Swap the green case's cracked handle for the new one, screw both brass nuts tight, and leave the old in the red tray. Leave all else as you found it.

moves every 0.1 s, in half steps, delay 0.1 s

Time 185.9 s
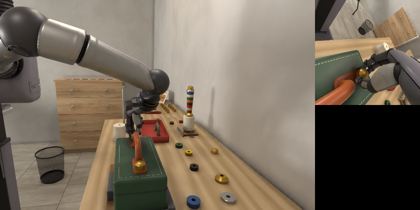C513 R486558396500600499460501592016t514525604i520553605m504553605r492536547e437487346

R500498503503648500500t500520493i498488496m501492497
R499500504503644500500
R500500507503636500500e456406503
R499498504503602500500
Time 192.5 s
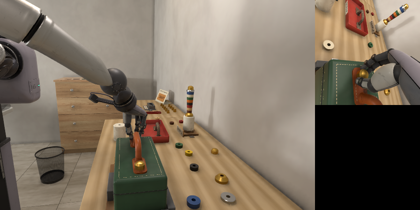C513 R486557396500600500560500580016t513525605i519553605m504554605r492536547e424472340

hold
hold
R502498501498498499500t500513496i499494498m501494498
R502498501498494499500t500502500i500499500m500499500
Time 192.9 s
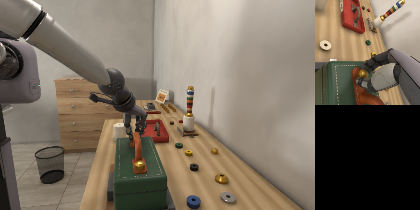C513 R486557396500600500561500579016t513525605i520553605m504554605r492536547e424472340

R502498501500488500500t500499500i500501500m500501500
R502498501500476500500t500498500i500502500m499503500
R500500500500442500500t500498500i500503500
R500500500500404500500
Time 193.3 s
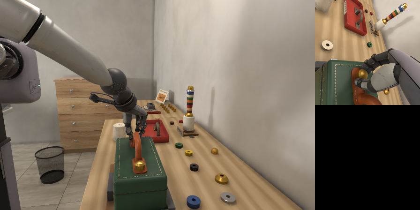C513 R486557397500600500550500586022t513522605i520556605m504557605r492536547e424477338

R498500499500374500500i500501500
R498498499503360500500
R498496503503356500500m501500500r500499503
R497496505503354500500
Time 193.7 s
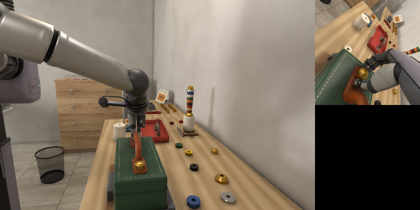C513 R486557396500600499481501598024t513521605i520558606m504557605r492536547e433487342

R497498505503354500500
R498498503502354501500
R498498503502354501500
R498498503499356502500r500500501
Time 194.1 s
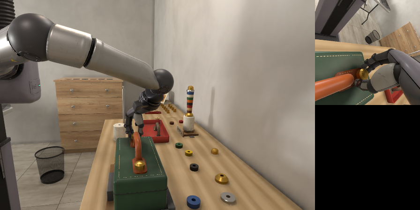C513 R486557396501600501415500553024t513521605i520557605m505557605r492535550e445490357

R496498502497356500500r500499503
R496496502498356499500r500499504
R497498500498354499500i500501500r500499504
R497496500498354499500
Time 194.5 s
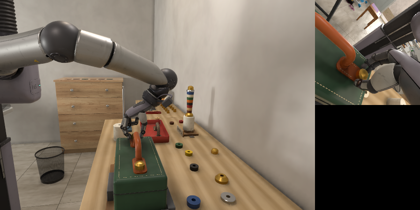C513 R486557396500600501403501476024t513521605i520557605m505557605r492534553e449489369

R499498502497354500500
R499496502498356499500r500500501
R499498502498356499500
R497496500498364499500
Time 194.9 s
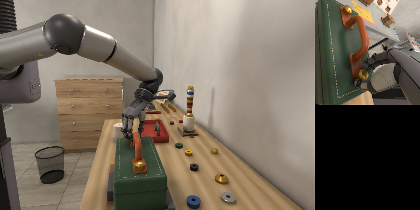C513 R486557396500600501451501413024t513521605i520558605m505557605r492533555e448484370

R496498502499400502500
R498498503499444502500
R498498503t499500499
hold
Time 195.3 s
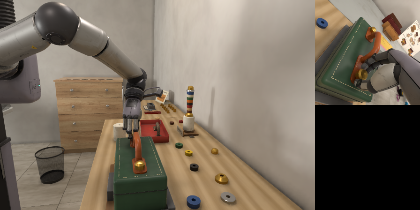C513 R486557396500600500493500400024t513521605i520558605m505557605r492534555e447480368

Rm501500500
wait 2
Rt500503500i500496500m500495500
Rt500504500i500495500
Ri500495500m500494500
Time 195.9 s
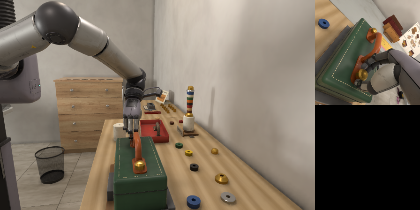C513 R486557396499600500493500400021t513522604i520556605m506555606r492534555e446480368

Rt500500501i500499500m500499499
Rt501508498i499496499m500496498r500500499
Rt502516495i499492497m499492496r500500498
R499498502500506500500t502521492i499490496m499490495r500500497
R499498502500546500500t502520493m499490496
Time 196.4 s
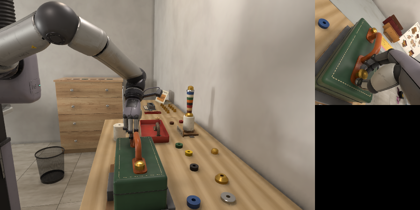C513 R486557396499600500493500400016t513524604i520553605m505553605r492534553e447480368

R499498502500590500500t502520493i498490497m500489496r500500498
R499498502500626500500r500500498
R499498502500640500500m500490496r500500498
R499498502500646500500
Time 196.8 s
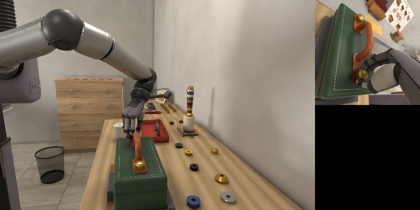C513 R486557396500600501439500421016t512524604i520553605m505553605r492534551e449485371

R499498502500648500500r500500498
R499498502499648502500
R499498502499648502500
R499498502499648502500t503520493r500501499
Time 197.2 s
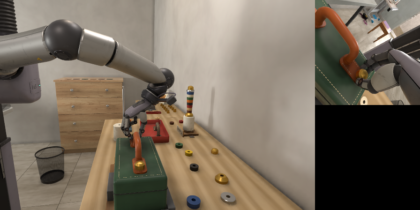C513 R486557396500600500400500491016t512524604i520553605m505553605r492534549e449490368

R499498502500648500500
R497498500500650500500
R498498499500650500500i498489497r500501499
R498498499502650501500
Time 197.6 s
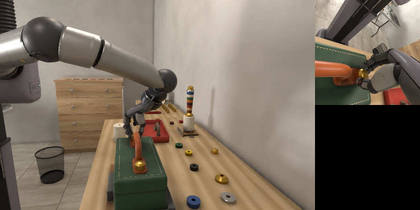C513 R486558396500600499426501567016t512524604i520553605m505553605r492535548e443489354

R499498502502650501500
R497498500501648498500
R497498500501648498500
R499498502501644498500
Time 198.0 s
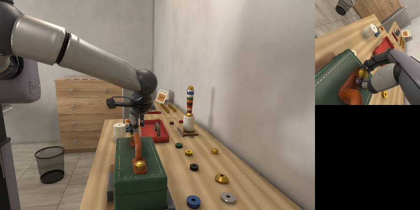C513 R486558396499600498500502600016t512525604i520554606m505553605r492535547e430486339

R498498503504638498500e451418490
R498498503504602498500
R496496502504560498500
hold
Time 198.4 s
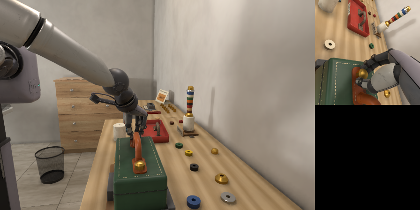C513 R486558396500600500558500581016t513525604i520554606m505553605r492535547e424475339

hold
R499498502
hold
Rt502512497i499493498m500493498
R499498502500496500500t500502500i500499500m500499500
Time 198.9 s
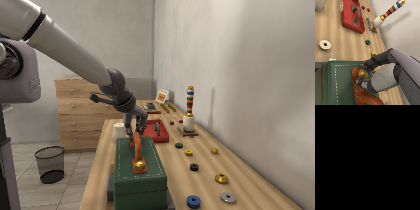C513 R486557396500600500561500579016t513524604i520554606m505553605r492535547e424473340

R499498502500492500500t500499500i500501500m500501500
R497498500500486500500t500498500i500503500m500503500
R499500502498468499500t500498500i500503500m500503500
R499500502498430499500
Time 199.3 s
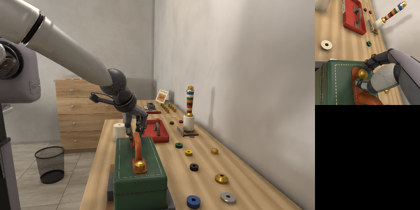C513 R486557396500600500555500583022t513522604i520557606m505556606r492535547e424477338

R499500502500394500500
R498498499502370501500i500502500m500501500
R499496502503358500500i500501500r500499502
R498496503503354500500r500499504
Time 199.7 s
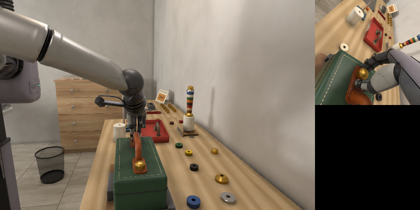C513 R486558396500600498495502600025t512521605i520559606m505558606r492535548e431487340

R497496505503354500500m500500499r500499503
R497498505502354501500
R498498503502354501500
R498498503502354501500r500500501
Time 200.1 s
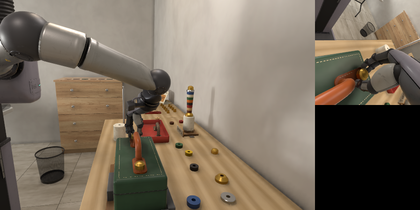C513 R486558396501600500424501565025t512521605i520559606m505558605r492534551e443490354

R498498503500356500500i500499499r500500502
R496496502497356500500r500500503
R497498500497356500500r500500503
R498496499497354500500
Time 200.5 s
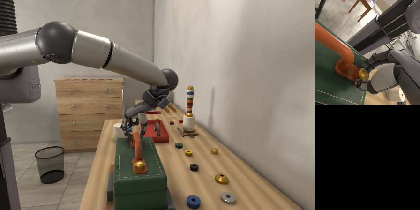C513 R486558396500600501401500489024t513521605i520558605m505558605r492534554e449490367

R500496500498354499500
R499496502498354499500r500500501
R499496502498356499500
R497498500498356499500
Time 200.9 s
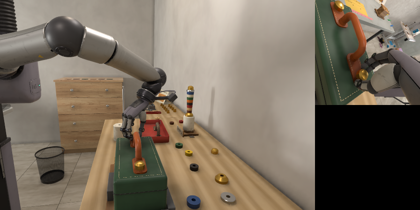C513 R486558396500600500440500420024t512521605i520558605m505558605r492534555e449485371

R496498502500372500500
R496498502500414500500
hold
hold
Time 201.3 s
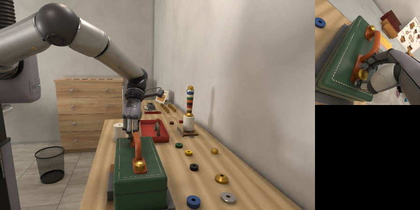C513 R486557396500600500492500400024t513521605i520558605m505558605r492534555e447480367

hold
hold
Rt500503500i500498500m500498500
Rt500506500i500496500m500495500
hold
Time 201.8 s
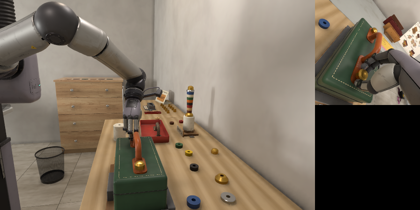C513 R486557396500600500493500400022t513522605i520557605m505557605r492534555e446480367

Rt500500499i500496500m500495500
Rt500505499i499499500m500499500
Rt501513497i499496499m500496498r500500499
Rt502522493i499492497m499493496r500500497
Rt502523492i499491497m499491496
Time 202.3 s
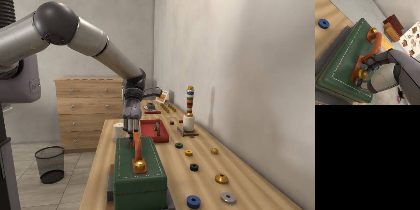C513 R486557396500600501493501400018t512524605i520554605m505554605r492534555e446480367

R497498500500502500500i498490497m500490496
R498498499500536500500m500490496r500500498
R498498499500582500500r500500498
R499498502499620502500t503522492r500500498
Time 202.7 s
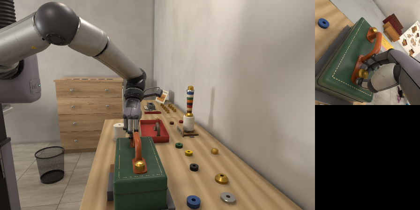C513 R486557396500600501484501401016t512524605i520554605m505553605r492534552e447482369

R499498502499640502500
R497498500499646502500r500500498
R497498500500648500500
R497498500500648500500
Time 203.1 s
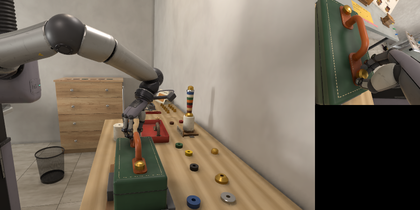C513 R486558396500600500420500439016t512525605i520554605m505553605r492534549e450488371

R497498500500648500500r500501498
R497498500500648500500
R497498500500650500500
R497498500502650501500
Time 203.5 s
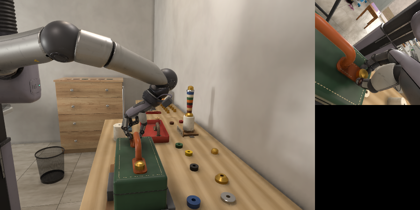C513 R486558396501600500401501517016t512525604i520554605m505553605r492535547e447490362

R499498502502650501500r500501500
R499498502502650501500
R499498502502650501500
R499498502502650501500
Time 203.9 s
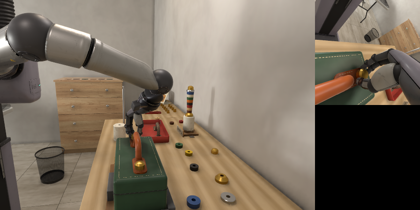C513 R486558396500600499447501585016t512525604i520554605m505553605r492536547e437489347

R499498502503648500500
R499498502503642500500
R498498503501634498500
R498498503504612498500t502520493i499488496
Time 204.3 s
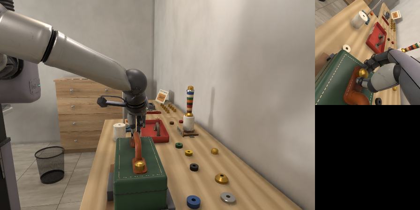C513 R486558396499600498525502597016t513526604i520555605m505554605r492536547e426483336

R498496503504572498500
hold
hold
hold
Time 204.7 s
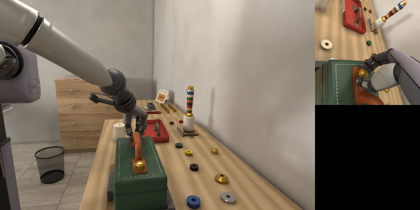C513 R486558396499600500561500579016t512525604i521554605m505554605r492536547e423475338

hold
R499498502498496499500t502517495i498492498m500492497
R499498502498494499500t501507498i499497499m500497499
R499498502500488500500t500499500i500501500m500501500
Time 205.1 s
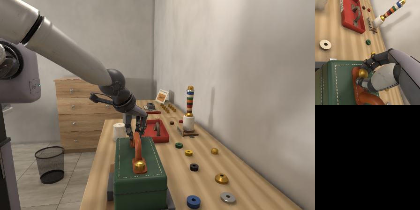C513 R486558396500600500560500580017t512525605i521554605m505554605r492536547e423475338

R499498502500478500500t500498500i500502500m500502500
R499498502500446500500t500497500i500503500m500503500
R499498502500412500500
R500498500500382500500i500501500
